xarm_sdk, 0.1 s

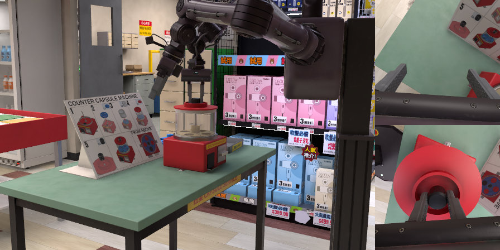R 469 24 254, 0 0 -100, 98 18 0, 33. L 526 320 304, 41 9 -91, 20 -98 0, 110. Base. Camera 66 1577 420, 27 -95 -16, -96 -27 1
right.set_servo_cartesian([468.8, 23.8, 254.1, 180.0, 0.0, 100.6])
right.set_gripper_position(252)
left.set_servo_cartesian([525.6, 320.5, 303.7, 180.0, -25.1, 11.7])
left.set_gripper_position(850)
base.move(0.0, 0.0, 0.0)

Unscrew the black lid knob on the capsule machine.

right.set_servo_cartesian([468.1, 24.2, 253.4, 180.0, -0.4, 127.6])
right.set_gripper_position(191)
left.set_servo_cartesian([525.3, 320.5, 303.4, 180.0, -25.0, 11.7])
base.move(0.0, 0.1, 0.0)
